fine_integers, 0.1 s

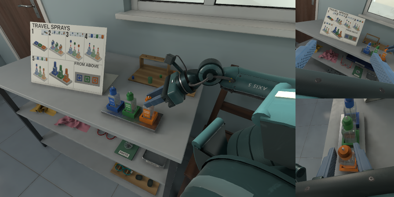R 371 -308 111, 64 46 -62, 59 -81 0, 35. L 342 312 283, 71 -70 -7, -70 -71 3, 110. Base. Head -41 40. Camera 93 -56 432, 58 -50 -64, -66 -75 0
37088,-30807,11095,-24745,-8097,-12070,3499,34237,31224,28327,18339,-7219,16872,11000,0,0,0,-7205,6994

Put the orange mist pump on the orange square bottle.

37084,-30816,11104,-24757,-8101,-12054,4444,34238,31234,28349,18342,-7218,16873,11000,4,12,0,-7203,6994
